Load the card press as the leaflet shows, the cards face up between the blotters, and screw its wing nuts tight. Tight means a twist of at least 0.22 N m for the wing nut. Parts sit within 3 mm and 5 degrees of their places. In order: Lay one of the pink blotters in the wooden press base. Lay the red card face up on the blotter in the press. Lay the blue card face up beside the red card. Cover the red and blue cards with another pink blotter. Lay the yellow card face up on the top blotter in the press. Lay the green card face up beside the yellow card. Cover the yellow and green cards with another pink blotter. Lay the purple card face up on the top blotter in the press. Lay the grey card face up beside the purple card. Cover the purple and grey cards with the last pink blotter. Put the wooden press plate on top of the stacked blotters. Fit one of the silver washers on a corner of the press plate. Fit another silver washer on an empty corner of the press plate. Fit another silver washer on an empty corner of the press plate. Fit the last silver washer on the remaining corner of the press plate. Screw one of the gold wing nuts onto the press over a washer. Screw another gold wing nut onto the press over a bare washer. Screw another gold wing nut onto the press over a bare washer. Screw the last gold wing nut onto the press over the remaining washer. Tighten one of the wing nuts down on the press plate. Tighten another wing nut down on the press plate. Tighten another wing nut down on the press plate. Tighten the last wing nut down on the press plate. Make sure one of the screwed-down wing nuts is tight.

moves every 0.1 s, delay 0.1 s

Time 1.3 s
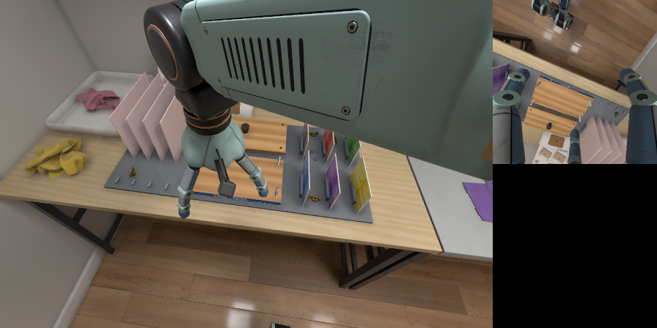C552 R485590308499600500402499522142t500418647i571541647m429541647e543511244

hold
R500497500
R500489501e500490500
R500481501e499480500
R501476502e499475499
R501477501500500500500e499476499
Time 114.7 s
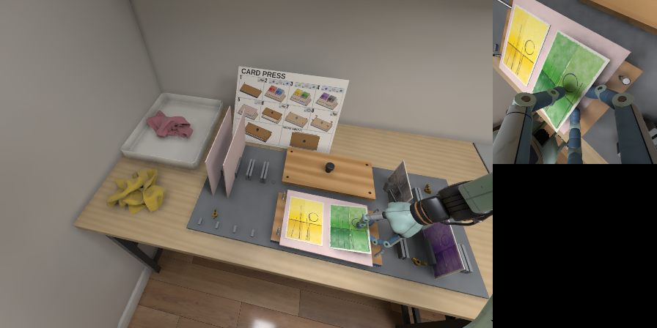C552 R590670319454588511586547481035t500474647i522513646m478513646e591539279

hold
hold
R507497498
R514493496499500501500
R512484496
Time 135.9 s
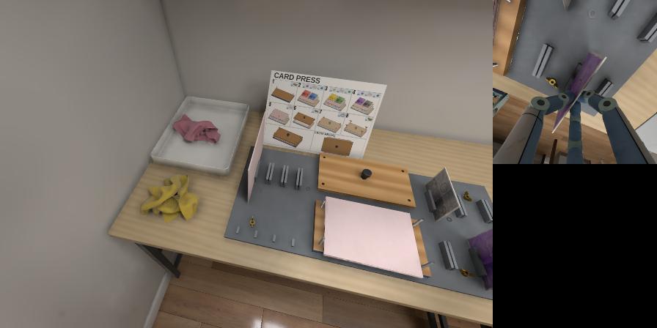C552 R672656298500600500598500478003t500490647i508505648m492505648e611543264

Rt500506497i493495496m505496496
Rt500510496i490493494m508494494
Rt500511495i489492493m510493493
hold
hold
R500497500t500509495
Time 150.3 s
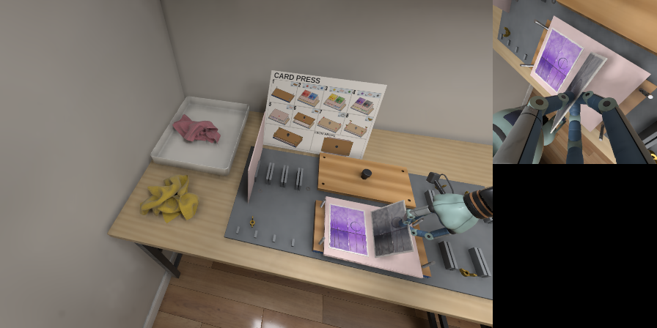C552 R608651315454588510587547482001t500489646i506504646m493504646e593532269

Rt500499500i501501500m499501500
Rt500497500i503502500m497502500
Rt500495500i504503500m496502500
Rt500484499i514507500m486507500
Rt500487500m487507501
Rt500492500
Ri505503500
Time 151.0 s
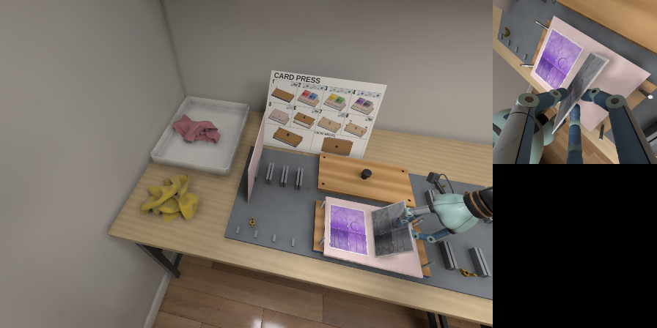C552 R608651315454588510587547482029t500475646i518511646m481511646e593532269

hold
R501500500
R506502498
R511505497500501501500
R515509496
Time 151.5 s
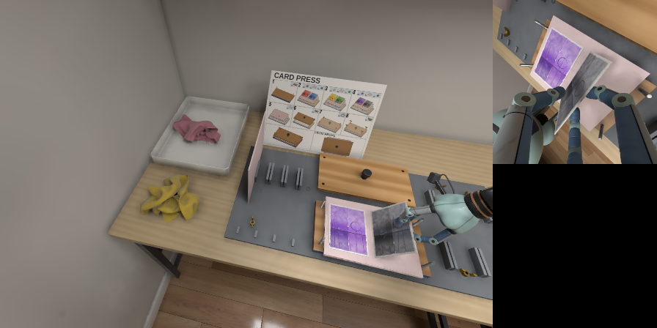C552 R610652314454588510586547482034t500474646i522513646m479512647e595534269

R517513496500501500500
R516516496
R515518497
R513519497
R511519498
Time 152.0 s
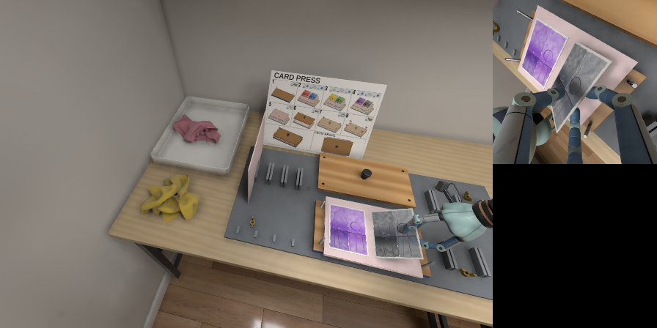C552 R619660312453588510586548481034t500474646i522513646m478512647e603541271

R508517498
R505515499
R503512499
R502509499
R501505499
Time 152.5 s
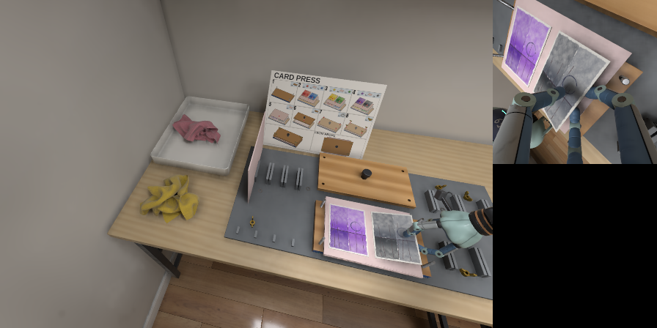C552 R622668312453588510586548481034t500474646i522513646m478512647e607546273

hold
hold
hold
R505499499
R510497498
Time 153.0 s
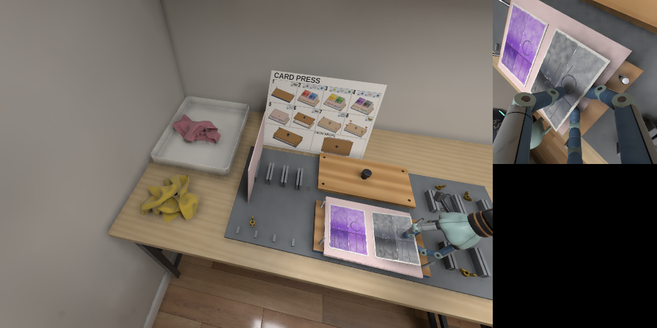C552 R623669311454588510586547481034t500474646i522513646m478512647e607546273

R511491498500500499500
R509485498
R506483499
R503486499
R501492500
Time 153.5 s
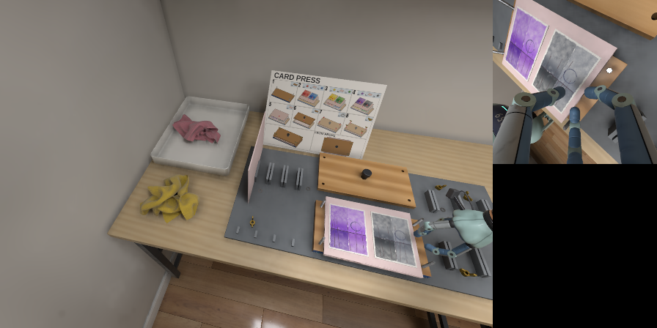C552 R627662311455589510586547481034t500474646i522513646m478512647e607544271

R500497500
hold
hold
R493497504500500499500
R484492510500500498500
R470487518500500496500
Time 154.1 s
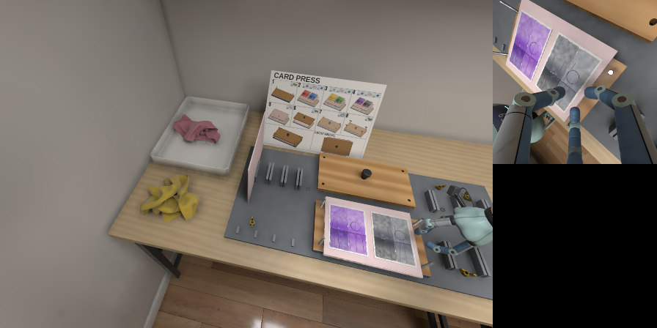C552 R624660312456589510587545481034t500475646i522513646m478512647e603541270

R459484525500501495500
R452484528499501494500
R449484530499500494500
R447483532499500493500
R448483531499501493500
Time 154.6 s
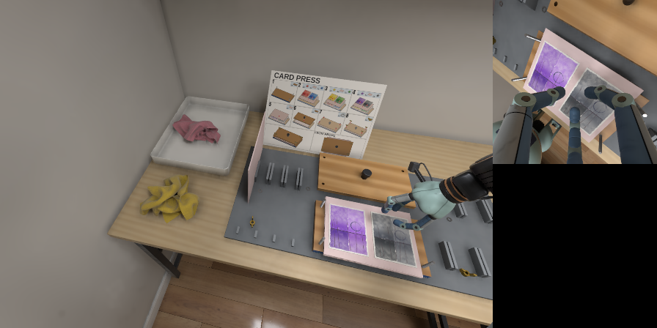C552 R598651327467594509592534479034t500475646i522513646m478512647e583530273

R448483531500501494500
R449484531500500494500
R447484532499500494500
R447483532498500494500
R448483531499501494500
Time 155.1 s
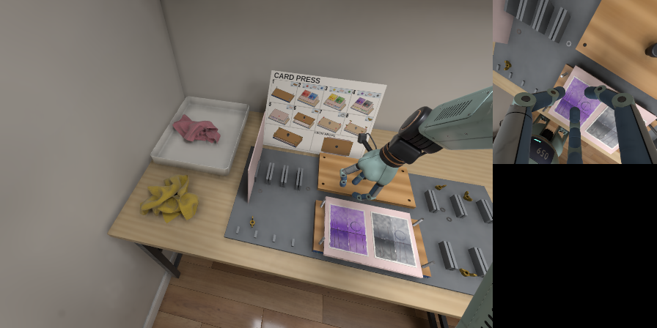C552 R572643343478597508595523478034t500475646i522513646m478512647e568526274

R449484531499501494500
R449484532498501494500
R447484532498500494500
R448484531498500494500
R447484532498501494500
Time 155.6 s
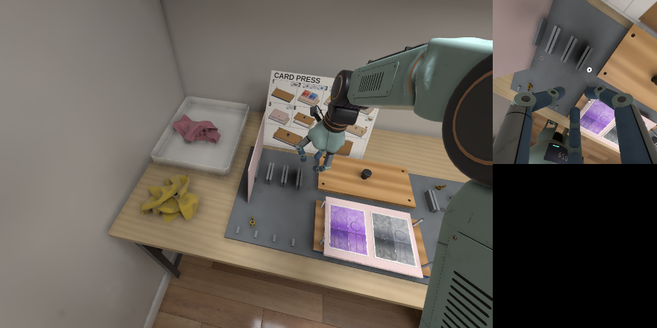C552 R541633361491600503597509477034t500475646i522513646m478512647e551530282

R447484533498501495500
R449485531499500496500
R450487530499500496500
R454489528
R465493521500500499500
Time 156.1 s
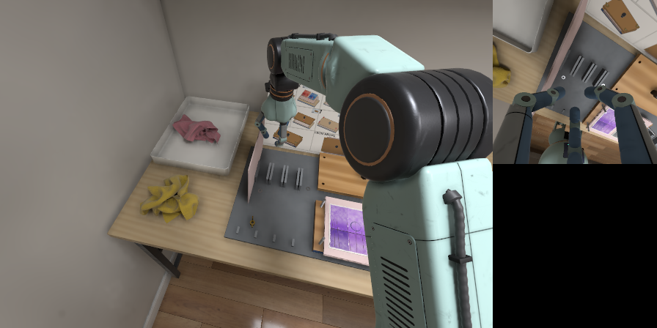C552 R514625377500600500597500476034t500475646i522513646m478512647e536544295

R478496513
R490498507
R497500502
hold
hold
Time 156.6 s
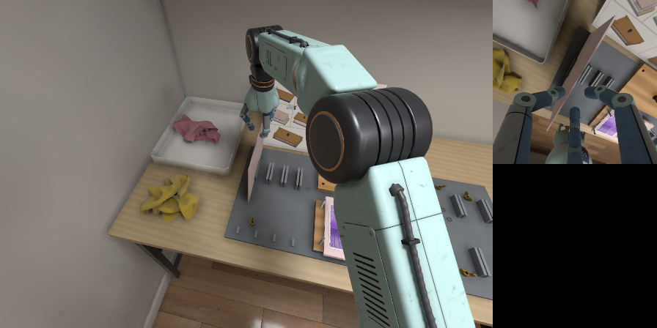C552 R508624380500600501597500476034t500475646i522513646m478512647e532550298

R499506499t500505500i497498500m505497499
R498513497500499500500
R498520496499498500500t500505500i497498500m505497500
R499522497t500505500i497498500m504498500
R500519498t500505500i497498500m504498500
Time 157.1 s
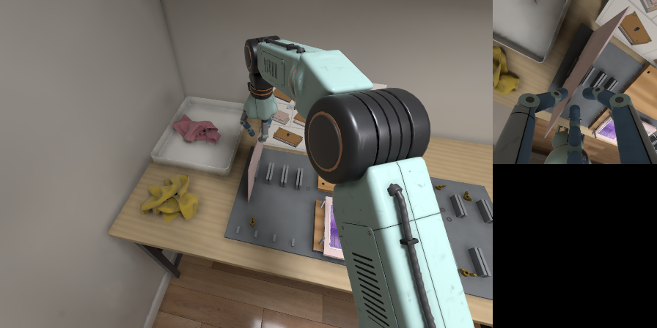C552 R507630379500600500597500477025t500480646i519511646m483510646e532550298

R500513499t500505500i497498500m504498500
R500507500t500505500i497498500m504498500
Rt500505500i496498500m504498500
R500500500t500505500i496498500m504497500
Rt500505500i496498500m504497500
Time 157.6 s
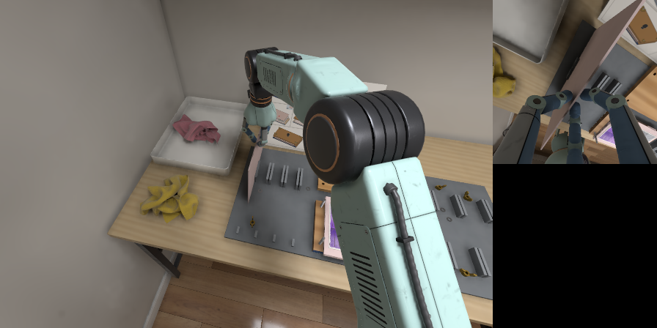C552 R507635379500600500597500477011t500488647i514508646m489506647e532551299

Rt500505500i496498500m504497500
Rt500499499i496498500m505497499
Rt500499499i496497500m506496499
Ri496497500
Ri496497500
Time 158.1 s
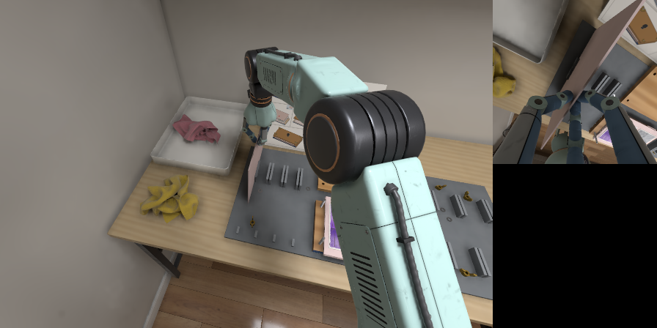C552 R507635379500600500597500477004t500488647i509505647m493505647e532551299

Ri495497500
Rt500503499i496498498m505496497
Rt500508496i491494493m511493493
Rt500513493i485491489m517490488
Rt500514492i484491488m518490487
Rt500513493i485492489
R500497500m517490488
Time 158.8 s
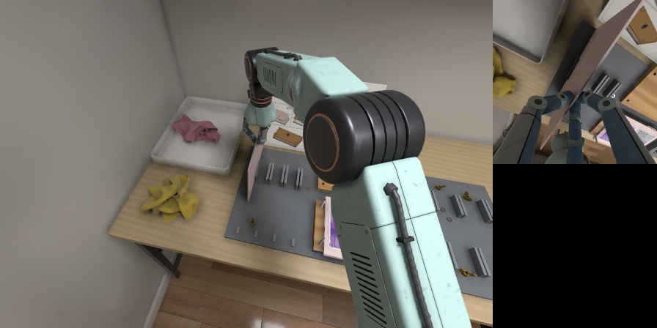C552 R507635379500600500597500477000t500489646i506503646m495503647e532551299

R500494500
R500487500
R501480499500499501500
R507475496500496502500
R516474492500491503500
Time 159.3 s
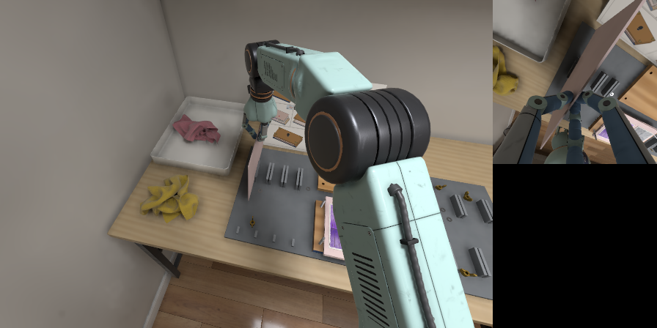C552 R507628379499600500598501479000t500489646i506503646m495503647e533548297

R531480485500483505500
R544487479500476508500
R552493475499473510500
R555497473498471510500
R557499472497469510500
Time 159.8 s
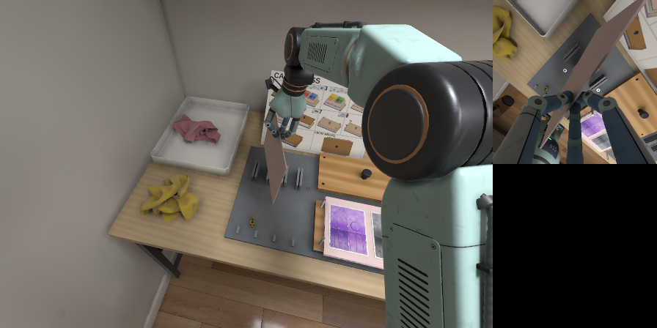C552 R528621369486599497597514517000t500489646i506503646m495503647e548534287

R557500472496468510500
R557500473494468509500
R557500473493468508500
R557500473492468508500
R557500473491468507500
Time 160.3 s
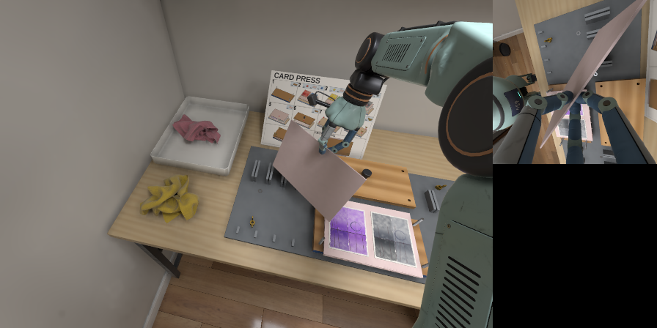C552 R559620353477595478568532566000t500489646i506503646m495503647e563534286

R556500474491469506500
R555500474490470504500
R552500474491476502500
R549500475493482501500
R537500482496490501500
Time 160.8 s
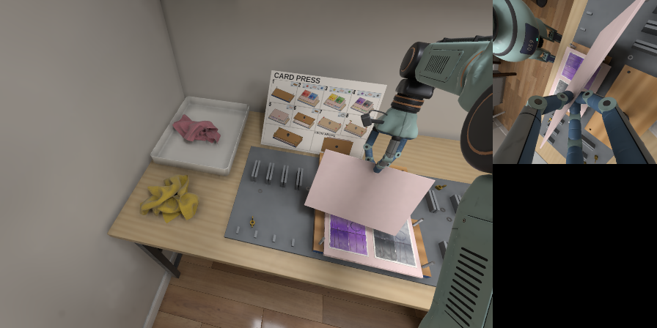C552 R589620338486588454525548584000t500489646i506503646m495503647e573539288

R524500489498495500500
R512500495
hold
hold
hold
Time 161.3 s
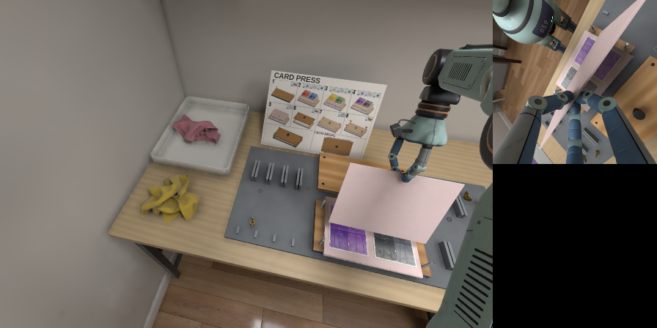C552 R598620334489587451518550585000t500489646i506503646m495503647e576539288

R498503494499500499500
R497507487
R495510479500500499500
R493512474500500499500
R493514471500500499500
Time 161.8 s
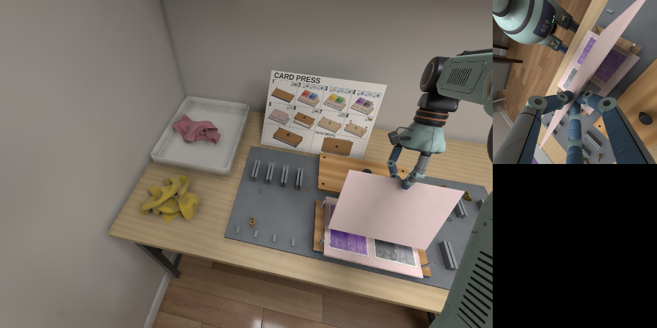C552 R596624327490586451519550584000t500489646i506503646m495503647e574534283

R494514473500499499500
R495513480
R497511489499500499500
R499508496
R499506499
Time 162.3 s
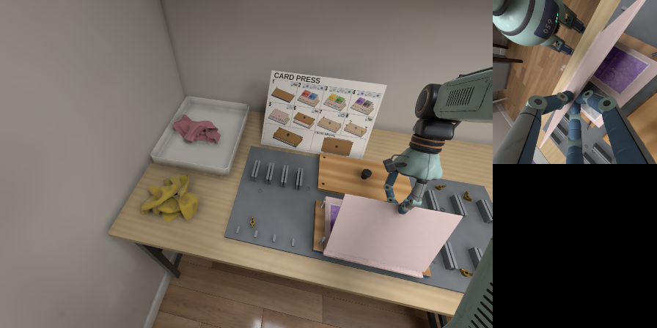C552 R594631317492586450520550584000t500489646i506503646m495503647e572531280

hold
R500501500
hold
Ri485492490
Rt500510495i488494493m513492492
Rt500503499i496498498m505497498
Rt500499500i501500500m499501500
Rt500497500i503501500m497501500
Rt500495499i504502499m496502499
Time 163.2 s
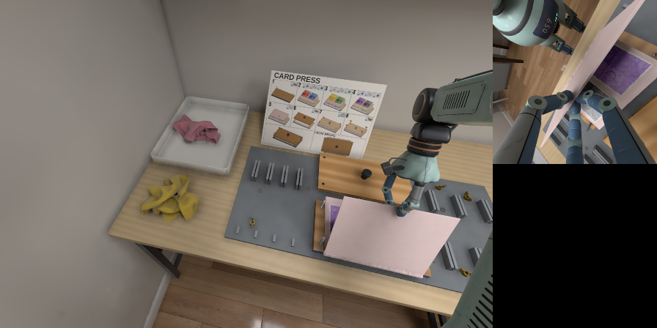C552 R594632317492586450520550584003t500487647i508504646m494504647e572531280

Rt500483499i514508500m483509499
Rt500479500i519512501m478513500
Rt500486500m481510500
Rm490506500
hold
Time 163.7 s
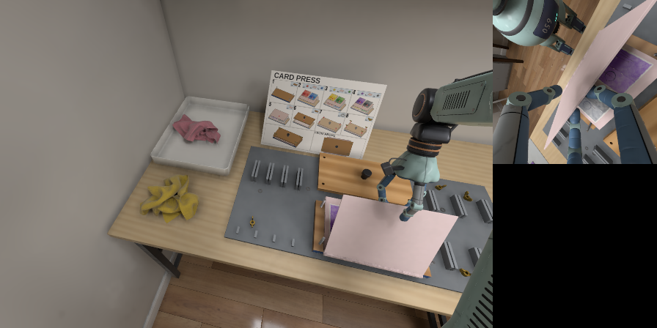C552 R594632317492586450520550584046t500467646i526515647m474515646e572531280

R500501502i502501500
R502505511501500502500t500500501
R504511521501501503500
R507519529501501502500
R507527533
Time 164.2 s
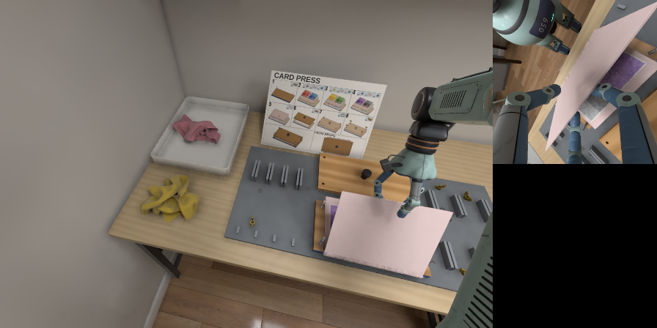C552 R595634322489586451519550584050t500467647i528517647m472517646e574535284

R507533532
R506536528
R505538523
R505539519
R503536514
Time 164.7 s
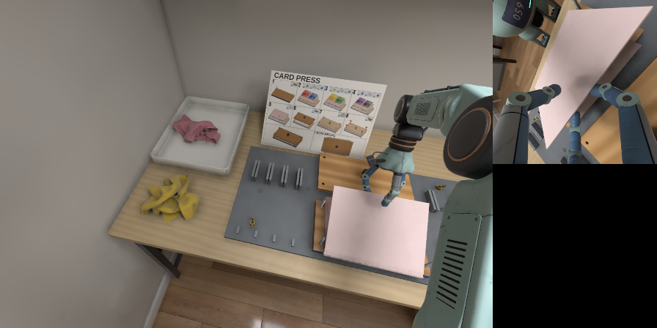C552 R598654338488586451519551584050t500467647i528517647m472517646e580558300

R502531510
R501524506
R501518503
R500510502
hold
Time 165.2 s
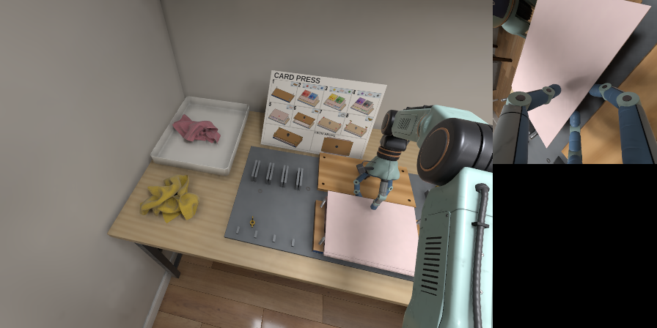C552 R599667342489586451519550584050t500467647i528517647m472517646e581568304

R500500500
hold
R501500500501500500500
R501500504506500498500
R502500508511500497500
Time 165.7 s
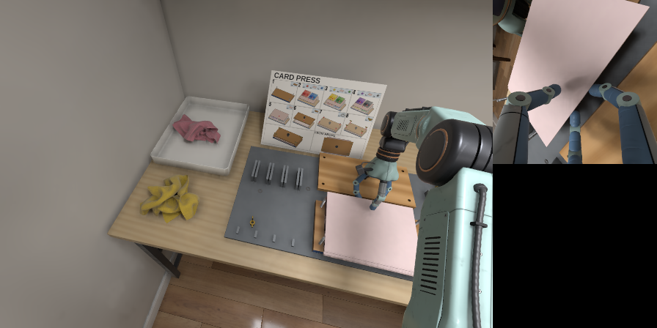C552 R599668343490589455520547586050t500467647i528517647m472517646e581566303

R501501508510500498500
R501502505506500499500
R501502502
R500502500
hold
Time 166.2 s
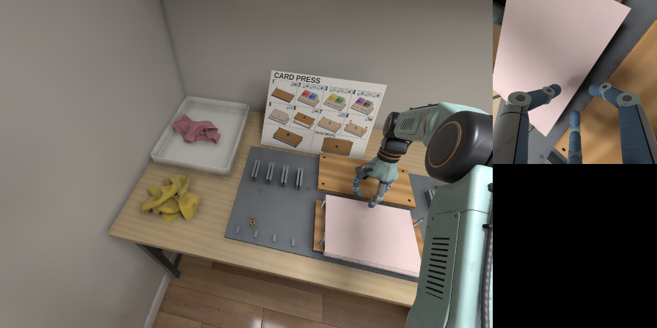C552 R600669346492593464520537591050t500467647i528517647m472517646e580562301

hold
hold
R500500498
R499501496
R498501494
R498500492
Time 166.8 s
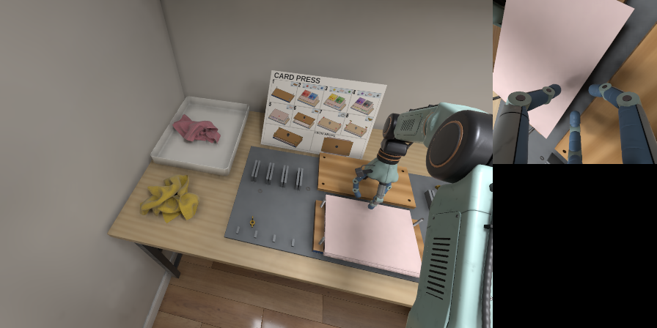C552 R599669344492593464520537591050t500467647i528517647m472517646e580561301

R499499493
R500500494
R500500497
hold
hold
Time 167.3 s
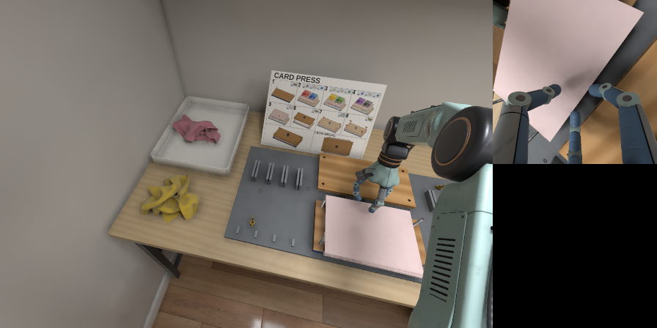C552 R599669342492593464520537591050t500467647i528517647m472517646e580559300

R500500499
R500500498
R499500498
R499500498
hold
hold
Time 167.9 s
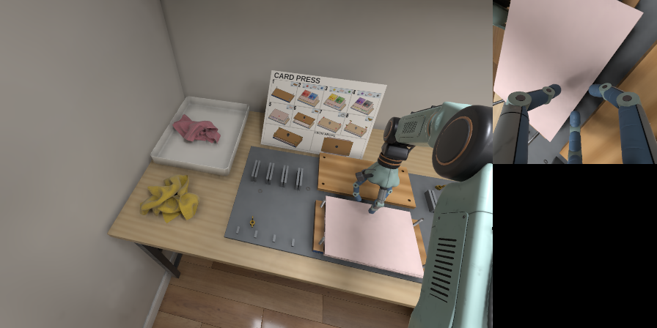C552 R599669341492593464520537591050t500467647i528517647m472517646e580558299

hold
R501497501t500497500i502501500m498501501
R501493503500501499500
R502487507502506499500m498501500
R504484513504512498500
R507486522507523496500
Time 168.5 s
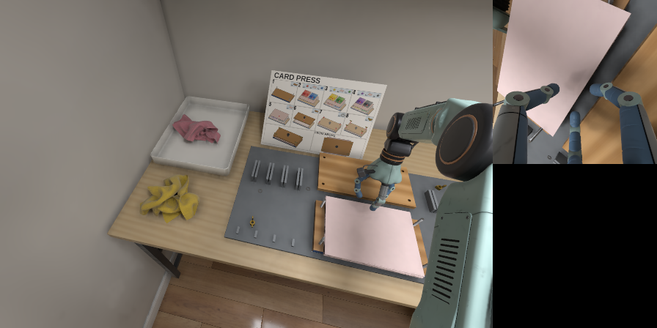C552 R600665343491594466527535590054t500464647i530518647m470518647e580557299

R509490529510533494500
R510492534512539491500
R510494536512542489500
R510497537510540489500
R509499536508535489500
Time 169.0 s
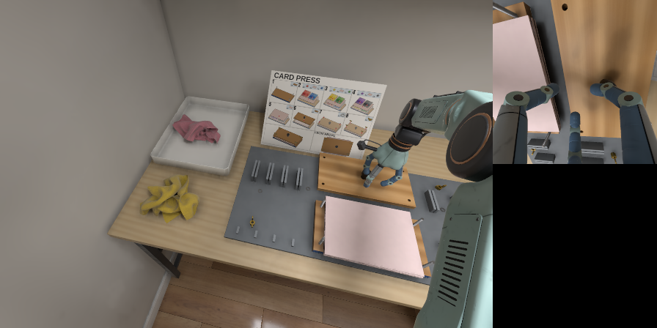C552 R605660363492599493585510551055t500464647i530518647m470518647e581556298

R507501529505524492500
R505501520503514495500
R503501510502506497500
hold
R500501500501500500500
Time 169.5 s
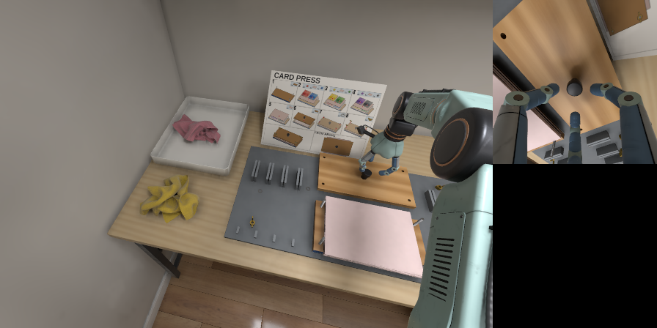C552 R608661373500600499596500528055t500464647i530518647m470518647e580559300

hold
R500500500500500500500
R500501500
R499505500
R499509500
R499515500
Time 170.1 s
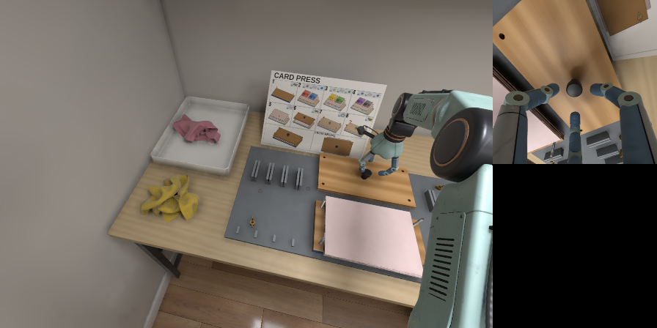C552 R607662373500600500596500528055t500464647i530518647m470518647e580560301

R499519500
R500519500
R500517500
R500513500
R500510500
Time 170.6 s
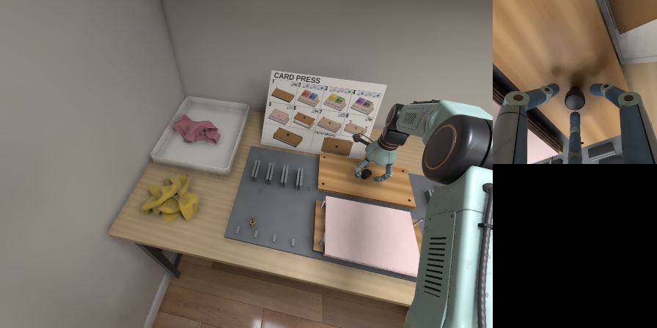C552 R607671373500600500596500528055t500464647i530518647m470518647e581565303

hold
hold
hold
hold
Rt500506500i495497500m504497500
hold
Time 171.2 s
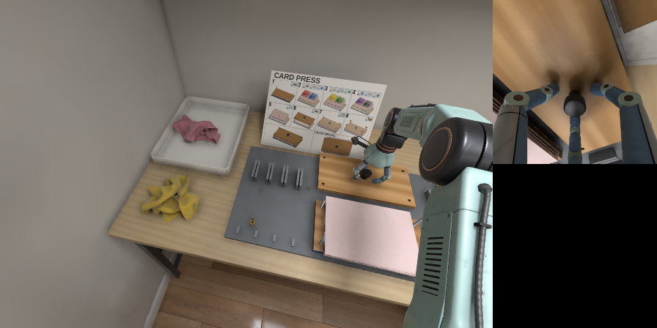C552 R607673373500600500596500528055t500464647i530518647m470518647e581566303

Rt500506500i495497500m504497500
Rt500506500i495497500m504498500
Rt500506500i495497500m504498500
Rt500506500i495497500m504498500
Rt500506500i495497500m504498500
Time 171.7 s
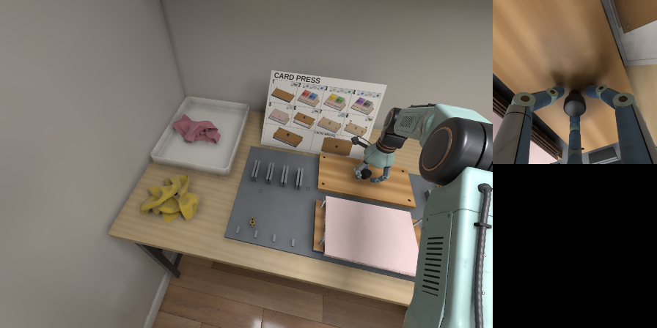C552 R607673373500600500596500528037t500475647i522513647m476514647e581566303

Rt500506500i495497500m504497500
Rt500506500i495497500m504497500
Rt500506500i495497500m504497500
Rt500501499i495497499m504498500
Rt500500499i495497499m504498500
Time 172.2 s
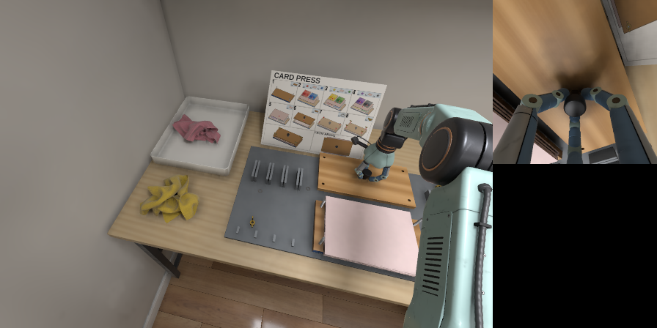C552 R607673373500600500596500528023t500482648i516510647m481511647e581566303

Ri499499499m504498500
Rm505498500
Rt500506497i492496496m506496497
Rt500516492i479488488m518490489
Rt500521489i473485482m524486483
hold
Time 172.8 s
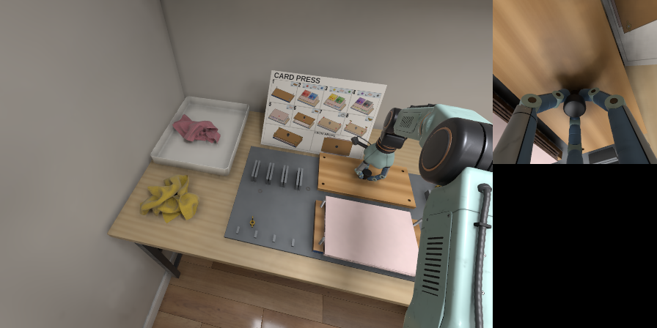C552 R607674373500600500596500528016t500483646i513507646m486508646e581566303

Ri475486483
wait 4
R500498500
R500497499
hold
hold
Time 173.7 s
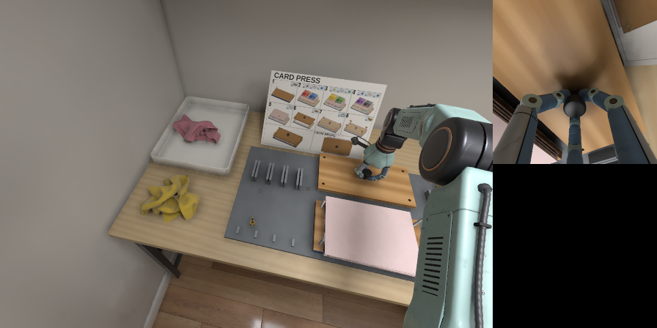C552 R607673373500600500596500528016t500484646i513508646m486508646e581566303

hold
R500496500
R500492500
R500484500
R499476499
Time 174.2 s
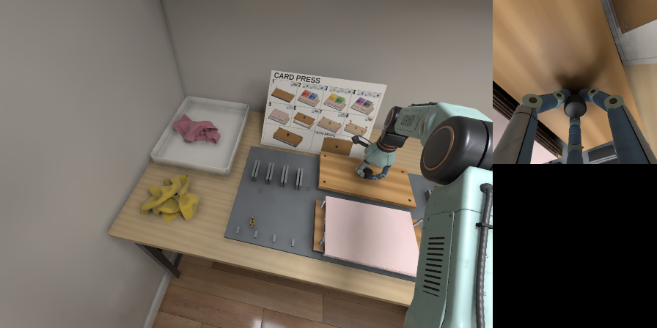C552 R607670372500600500596500528016t500484645i513508646m486508646e581564302

R498467495t500520489i472484480m526485481
R497464490t500523487i469482476m529483477
R495467479t500525485i467481473m532482474
R492473468
R490479460
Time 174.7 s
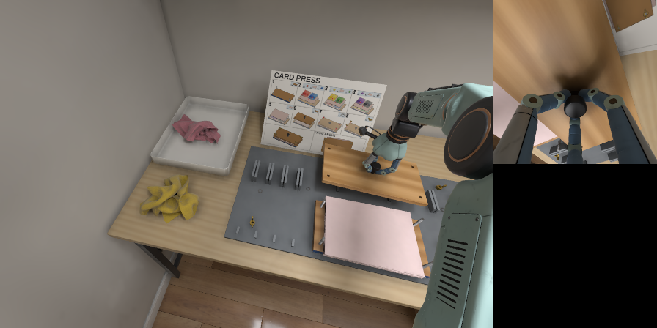C552 R605654364500600500596500528015t500485645i513508646m486508646e578548293

R488485456
R487491453
R487495451
R488497452
R487497452
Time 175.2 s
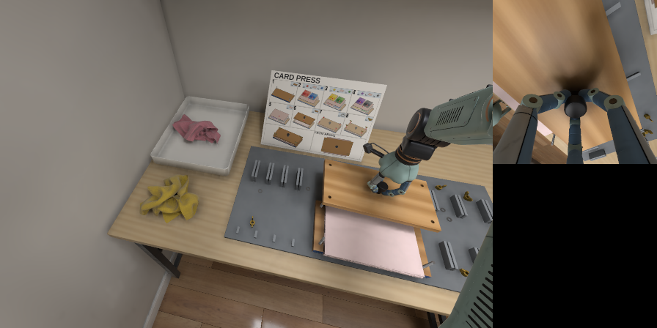C552 R599651341500600501596500528015t500485645i513508646m486508646e574533281

R488498454
R489499457
R492499468
R494499479
R497499491
